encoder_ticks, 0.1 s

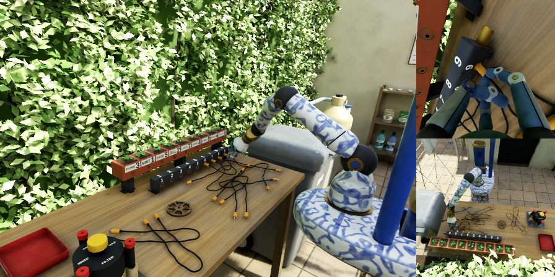R joints 1 54 -31 90 98 33 82, 701 -198 42, 65 0 -76, -76 0 -65, 16, tips 0 29 102, 10 4 144, -8 4 144. Torso joints 485. Base. Camera -15 976 602, 56 -76 -32, -79 -61 4
2065,2665,1693,3071,3168,2419,2979,16,0,29,102,10,4,144,-8,4,144,485,0,0,2048

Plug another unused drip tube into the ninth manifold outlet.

2066,2662,1697,3080,3182,2419,2961,1,0,29,102,-4,5,138,3,5,139,485,0,0,2048
